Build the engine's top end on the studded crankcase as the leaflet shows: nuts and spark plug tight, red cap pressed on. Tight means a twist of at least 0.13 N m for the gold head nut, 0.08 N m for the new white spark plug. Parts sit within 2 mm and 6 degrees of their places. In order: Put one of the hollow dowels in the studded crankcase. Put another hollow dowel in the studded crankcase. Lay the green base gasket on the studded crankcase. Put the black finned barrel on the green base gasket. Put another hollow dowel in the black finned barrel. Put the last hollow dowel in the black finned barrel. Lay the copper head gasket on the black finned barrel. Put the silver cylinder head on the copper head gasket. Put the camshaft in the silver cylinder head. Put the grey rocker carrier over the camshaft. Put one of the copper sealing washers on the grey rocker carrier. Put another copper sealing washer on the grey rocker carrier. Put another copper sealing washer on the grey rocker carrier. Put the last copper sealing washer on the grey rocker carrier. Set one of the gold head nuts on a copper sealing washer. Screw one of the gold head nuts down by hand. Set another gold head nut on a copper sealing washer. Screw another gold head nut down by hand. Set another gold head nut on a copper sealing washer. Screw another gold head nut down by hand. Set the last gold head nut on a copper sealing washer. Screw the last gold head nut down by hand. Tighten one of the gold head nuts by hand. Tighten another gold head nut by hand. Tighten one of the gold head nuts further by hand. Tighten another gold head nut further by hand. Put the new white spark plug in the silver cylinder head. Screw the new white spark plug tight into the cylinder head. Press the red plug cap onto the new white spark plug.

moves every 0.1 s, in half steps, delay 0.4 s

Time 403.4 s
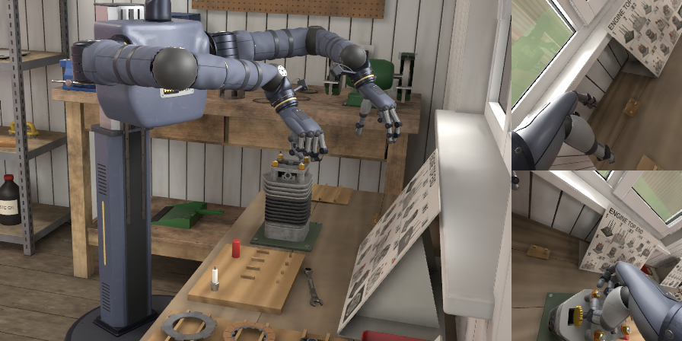C517 R538613625501600500575499434014t517526608i517566608m506544572r490540565l478539557e463553584 L588605671499600500426499568094t515508624i524399625m506399625r490459566l479461560e552552766

R498500496500496500500l500500501
R495502493500490500500 L499500499
R495502493500482500500
R497500497500476500500
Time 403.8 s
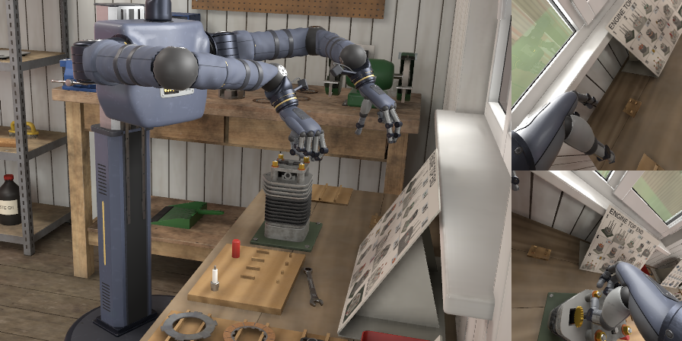C517 R539613625501600500575499434010t518529606i518565608m506544574r490540566l479539559e463553584 L588605671499600500426499568094t515508624i524399625m506399625r490459566l479461560e552552767

R500500500500472500500
R500500500500470500500
R500500500500470500500
R500498500500474500500
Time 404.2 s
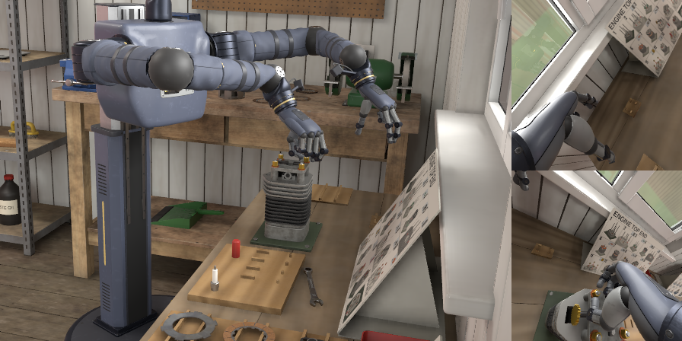C517 R538613624501600500583499444010t518529606i518565608m506544574r490540566l479539560e460553581 L588605671499600500426499568094t515508624i524399625m506399625r490459566l479461560e552552766

R500498500500480500500
R500500500500488500500e493494496
R500500500500494500500
hold
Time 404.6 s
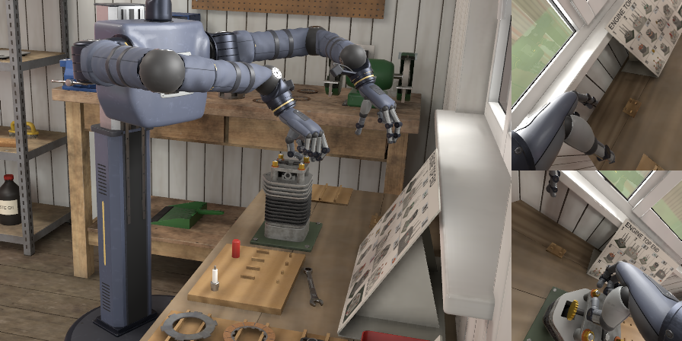C517 R538613624501600500593499464010t518529606i518565608m506544574r490540566l479539560e456554578 L588605671499600500426499568094t515508624i524399625m506399625r490459566l479461560e552552766

R500500500
hold
L500500500
hold
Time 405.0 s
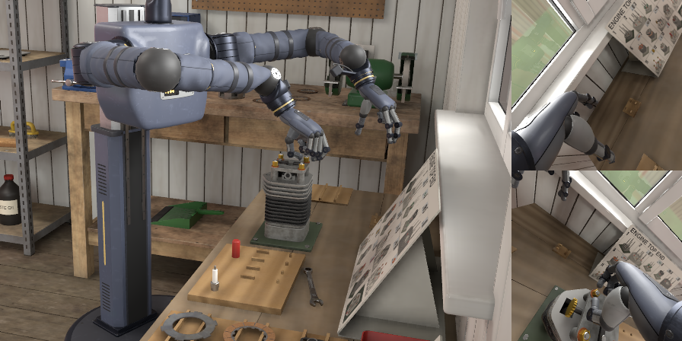C517 R538613624501600499595499470010t518529606i518565608m506544574r490540566l479539560e455553577 L588605671499600500426499568094t515508624i524399625m506399625r490459566l479461560e552553767

Rt500505500i501495500
hold
Ri501495500
Rt500501500i500495500
Rt500497500i500495500
Rt500501498i500497498
Rt501509495i502491494m500500498r500501498l500500498
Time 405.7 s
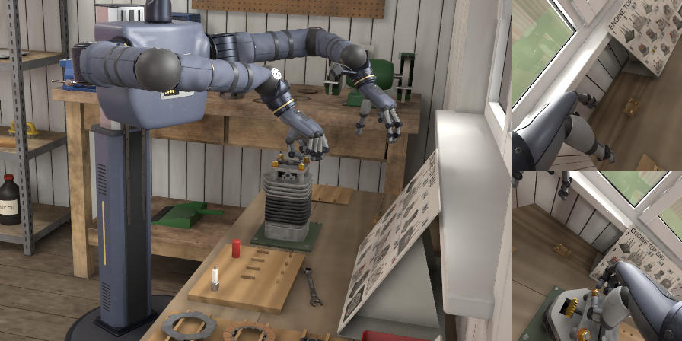C517 R538613624501600500595499470005t518533607i519561608m506544574r490540566l479539560e455553577 L588605671499600500426499568094t515508624i524399625m506399625r490459566l479461560e552553766

Rt502517491i503485489m500500497r500500497l501500497
Rt502517491i504484489m500500497
Ri503483489m500500497r500500497l501501497
Rt501515493i502484491m500500497r500500497
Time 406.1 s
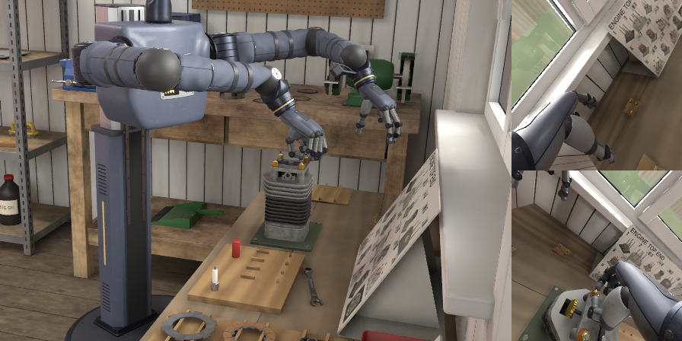C517 R538613624501600500595499470004t518532606i518558608m507544574r490540566l479539560e455553577 L589605671499600500426499568094t515508624i524399625m506399625r490459566l479461560e552553767

Rt502513494i503486492m500500497l500500498
Rt501508496i502490494m500500497r500500497l500500498
Rt500510495i501488493m500500497l500500498
Rt501512494i502487492m500500497r500501497l500501498
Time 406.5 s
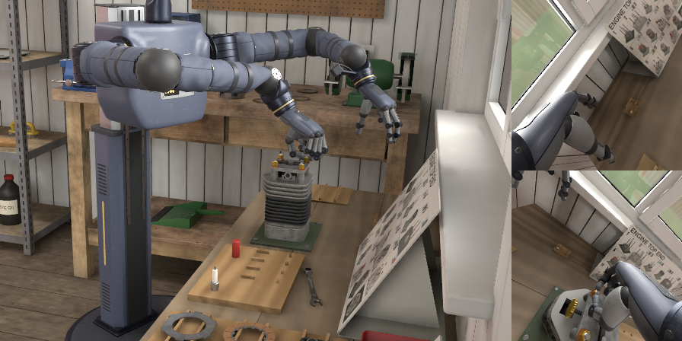C517 R538613624501600500595499470002t518534606i518558608m507544570r490540562l479540556e455553577 L588605671499600500426499568094t515508624i524399625m506399625r490459566l479461560e552553766

R497500500501504501500t502515492i503484490m500500497l500501498
R497500500501510501500t502517490i504482488
R499502501500516500500t502518489i501481486m500501498r499501499l500501499
R499502499500524500500r499501499l500501499
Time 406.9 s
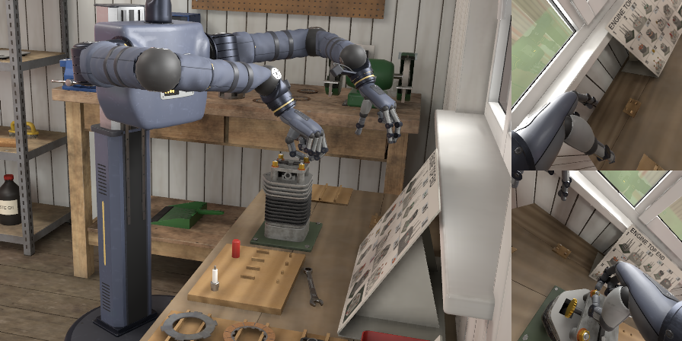C517 R538613624501600500595499470002t517534606i518558608m507544566r491540559l479540553e455553577 L588605671499600500426499568094t515508624i524399625m506399625r490459566l479461560e552553766

R499500499500530500500
R497500500500534500500r500501499
R497500500500536500500
R497500500500536500500t505516490i503482488r500502499
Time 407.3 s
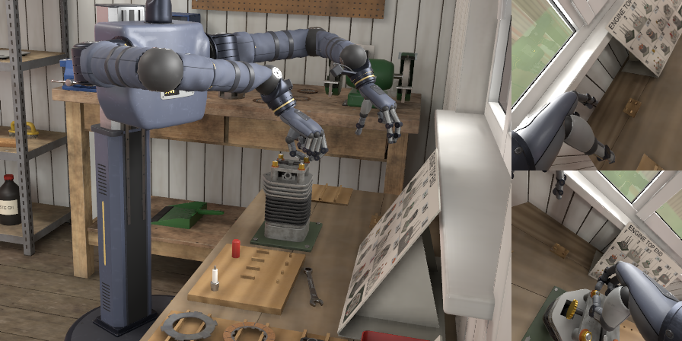C517 R538613624500600500592500461002t516535606i519558608m507545563r490541557l478541552e457553579 L589605671499600500426499568094t515508624i524399625m506399625r490459566l479461560e552553767

R499500501500534500500t505518489i503481487e524496521
R499500501500534500500
R499500501500534500500
R499500501499534501500
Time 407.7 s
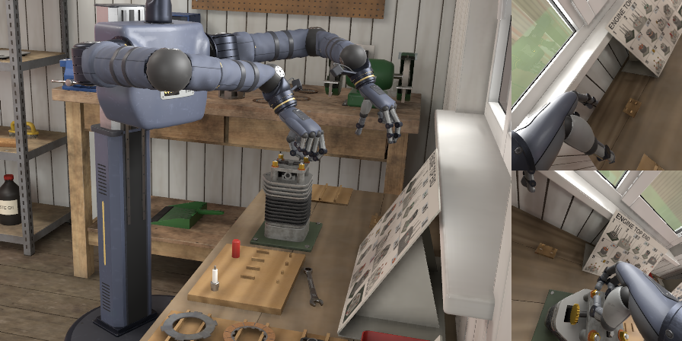C517 R538613624500600500579500438002t515535606i519558608m507545563r490542556l478542551e462554583 L589605671499600500426499568094t515508624i524399625m506399625r490459566l479461560e552553766

R499500501499534501500
R497500503500532500500
R497500503500526500500e517500520
R499502501500518500500
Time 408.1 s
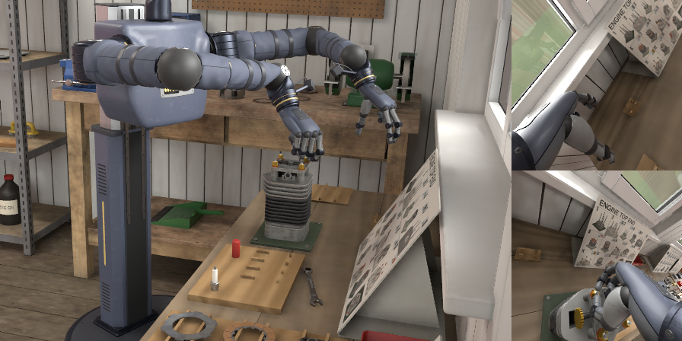C517 R538613624501600500560500420001t515535606i519557608m507545563r490543556l478542551e467554588 L588605671499600500426499568094t515508624i524399625m506399625r490459566l479461560e552552766

R499500501500512500500
Rt508518489
hold
hold
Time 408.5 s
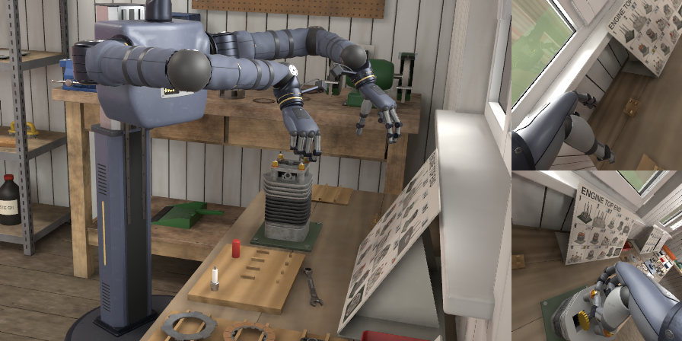C517 R538613624500600500541500409001t514535606i519557608m507545563r490543556l478542551e470554592 L588605671499600500426499568094t515508624i524399625m506399625r490459566l479461560e552553766

Rt504510495i501490494
Rt499500500i500499500
Rt500498500i500501500
Rt500497500i500503500
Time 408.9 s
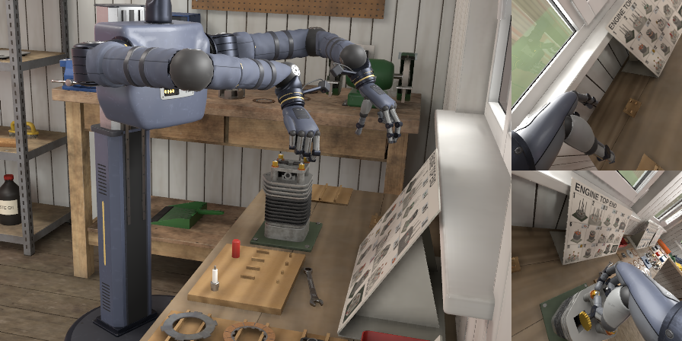C517 R538613624500600500538500407001t514535606i519557608m507545563r490543556l478542551e470554592 L588605671499600500426499568094t515508624i524399625m506399625r490459566l479461560e552553766

Rt500496500i500504500
Rt501495501i499507500m500499503r500499502l500499501
Rt502497500m500499507r500496504l501497503
Rt503499500i499503499m500498507r500499505l500498505
